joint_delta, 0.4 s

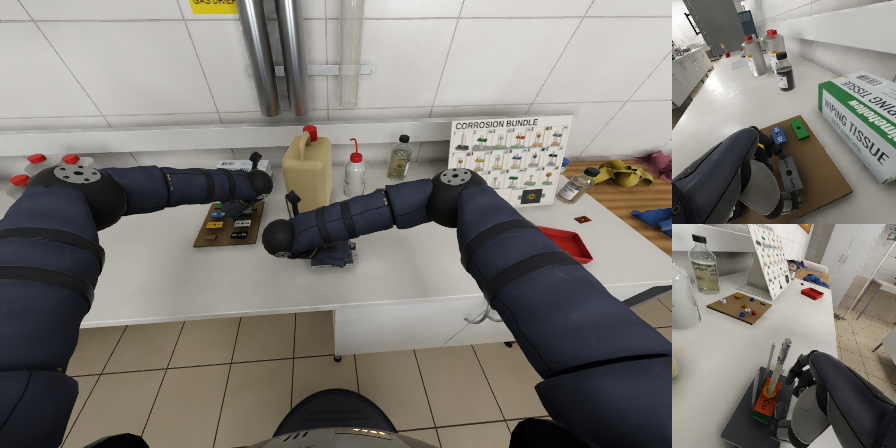R joints 87 -1 -109 90 -112 109 7, 500 -6 52, 37 1 -93, 5 -100 0, 16, tips 17 25 107, 17 68 108, 7 44 74, -10 40 66, -22 39 60. L joints 93 25 -123 70 -117 79 -23, 687 293 40, 41 2 -91, 5 -100 0, 30, tips 15 -15 124, 15 -75 125, 6 -44 66, -10 -42 58, -21 -41 53. Torso joints 679. Base. Camera 131 -2 560, 68 -2 -73, -3 -100 0

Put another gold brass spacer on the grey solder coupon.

R568595428612527434522501t499499500i500501500m500500500r500500500l500500500 L564512523662524606584485t501493500i501507499m500500500r499500501l501500500 B500500500
